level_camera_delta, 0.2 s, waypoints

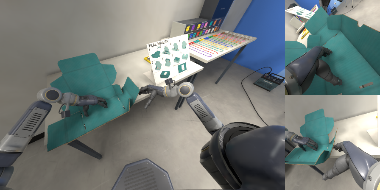R -6 421 348, -74 59 -34, -42 -1 91, 96, tips 15 -12 123, 21 105 124, 4 107 125, -13 107 121, -28 104 102. L -283 501 322, 2 100 3, -83 3 -56, 96, tips 15 12 122, 21 -105 124, 4 -106 125, -13 -107 121, -28 -103 103. Base. Camera 1296, 0 74 67, 100 0 0

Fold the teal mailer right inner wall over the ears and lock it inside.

R473493490511513490500t500500500i500501500m500500500r500501500l500500500 L497513498497502502492t497495501i500500500m502513502r500500500l500499499 B500500500
